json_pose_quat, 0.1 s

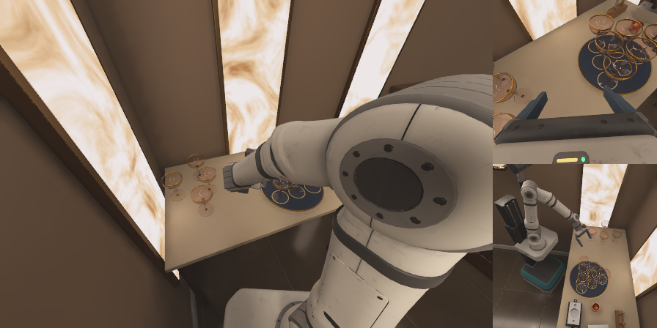R 486 163 176, 66 -14 -74, -20 -98 1, 110. Base. Head 3 40. Camera 9 154 662, 77 3 -64, 4 -100 0
{"arm": {"position": [0.486, 0.163, 0.176], "rotation": [0.041, 0.927, -0.094, 0.361], "gripper": 0.110}, "base": [0.000, 0.000, 0.000], "head": [0.044, 0.694]}

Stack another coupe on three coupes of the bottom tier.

{"arm": {"position": [0.468, 0.217, 0.172], "rotation": [0.018, 0.929, -0.038, 0.369]}}
